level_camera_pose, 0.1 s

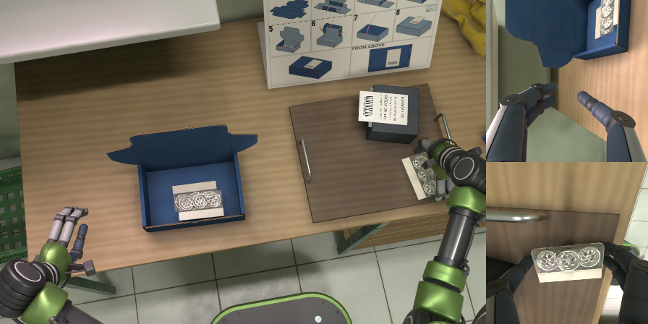R 439 1328 345, 0 100 0, 31 0 -95, 104, tips 0 -59 145, 12 61 146, -12 61 146. L -338 1153 196, 20 55 81, 1 83 -56, 30, tips 0 24 146, 12 -23 147, -12 -23 147. Base. Camera 1354, 0 96 27, 100 0 0
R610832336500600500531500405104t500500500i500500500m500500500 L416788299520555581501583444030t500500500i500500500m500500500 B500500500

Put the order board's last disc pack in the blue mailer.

R610832336500600500531500405090t500500501i500492501m500499501 L416788299520554581501583444031i500499501
